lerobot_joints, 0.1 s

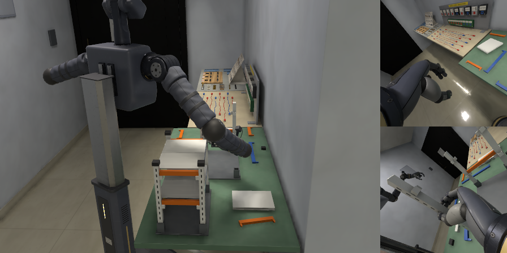R joints -5 49 -26 74 145 -84 -34, 297 -247 224, -56 83 0, 83 56 0, 15, tips 15 33 124, 24 63 125, 6 63 125, -10 43 56, -22 42 51. L joints -46 65 48 126 68 -59 35, 408 423 385, 8 -25 -97, -98 -22 -3, 40, tips 15 -19 125, 24 -74 125, 6 -75 125, -10 -40 66, -22 -39 60. Torso joints 939. Base. Camera -971 -1202 903, 72 59 -36, 62 -78 -4
{"right_j1.pos": -4.5, "right_j2.pos": 49.1, "right_j3.pos": -25.6, "right_j4.pos": 73.6, "right_j5.pos": 145.2, "right_j6.pos": -84.2, "right_j7.pos": -34.5, "right_grip.pos": 16, "right_thumb_x.pos": 15.1, "right_thumb_y.pos": 32.6, "right_thumb_z.pos": 124.0, "right_index_x.pos": 23.8, "right_index_y.pos": 62.7, "right_index_z.pos": 125.0, "right_middle_x.pos": 6.4, "right_middle_y.pos": 62.9, "right_middle_z.pos": 124.5, "right_ring_x.pos": -10.1, "right_ring_y.pos": 43.1, "right_ring_z.pos": 55.8, "right_little_x.pos": -22.1, "right_little_y.pos": 41.6, "right_little_z.pos": 50.6, "left_j1.pos": -46.1, "left_j2.pos": 64.6, "left_j3.pos": 48.2, "left_j4.pos": 126.2, "left_j5.pos": 67.6, "left_j6.pos": -59.2, "left_j7.pos": 35.3, "left_grip.pos": 42, "left_thumb_x.pos": 15.1, "left_thumb_y.pos": -19.2, "left_thumb_z.pos": 124.6, "left_index_x.pos": 23.5, "left_index_y.pos": -73.7, "left_index_z.pos": 124.9, "left_middle_x.pos": 6.5, "left_middle_y.pos": -74.5, "left_middle_z.pos": 125.0, "left_ring_x.pos": -9.9, "left_ring_y.pos": -40.5, "left_ring_z.pos": 66.1, "left_little_x.pos": -21.6, "left_little_y.pos": -39.4, "left_little_z.pos": 59.9, "t1.pos": 938.6, "forward.pos": 0.0, "left.pos": 0.0, "turn_left.pos": 0.0}

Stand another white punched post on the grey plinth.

{"right_j1.pos": -4.7, "right_j2.pos": 49.0, "right_j3.pos": -25.6, "right_j4.pos": 73.5, "right_j5.pos": 145.4, "right_j6.pos": -84.1, "right_j7.pos": -34.5, "right_grip.pos": 0, "right_thumb_x.pos": 16.9, "right_thumb_y.pos": 46.9, "right_thumb_z.pos": 119.7, "right_index_x.pos": 22.7, "right_index_y.pos": 55.5, "right_index_z.pos": 122.9, "right_middle_x.pos": 5.7, "right_middle_y.pos": 55.4, "right_middle_z.pos": 121.7, "right_ring_x.pos": -10.2, "right_ring_y.pos": 43.3, "right_ring_z.pos": 55.7, "right_little_x.pos": -21.7, "right_little_y.pos": 41.6, "right_little_z.pos": 50.5, "left_j1.pos": -46.1, "left_j2.pos": 64.6, "left_j3.pos": 48.2, "left_j4.pos": 126.2, "left_j5.pos": 67.6, "left_j6.pos": -59.2, "left_j7.pos": 35.2, "left_grip.pos": 42, "left_thumb_x.pos": 15.4, "left_thumb_y.pos": -18.8, "left_thumb_z.pos": 123.9, "left_index_x.pos": 23.5, "left_index_y.pos": -73.9, "left_index_z.pos": 125.0, "left_middle_x.pos": 6.4, "left_middle_y.pos": -74.7, "left_middle_z.pos": 125.1, "left_ring_x.pos": -9.9, "left_ring_y.pos": -40.5, "left_ring_z.pos": 66.2, "left_little_x.pos": -21.4, "left_little_y.pos": -39.4, "left_little_z.pos": 60.0, "t1.pos": 938.7, "forward.pos": 0.0, "left.pos": 0.0, "turn_left.pos": 0.0}
